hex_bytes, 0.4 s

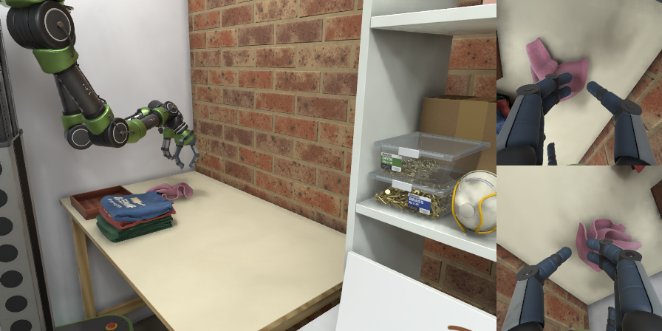R -270 426 1544, 0 100 0, -100 0 -6, 22, tips 0 -20 145, 12 19 147, -12 18 147. L -358 426 1703, 0 100 0, 63 0 78, 22, tips 0 20 145, 12 -19 147, -12 -19 147. Base. Camera 587, 0 27 96, 100 0 0

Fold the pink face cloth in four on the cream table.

7FB7FD9C3800800800D2B8008008008008008008008008007FE8079BD800800800D27800800800800800800800800800800800800
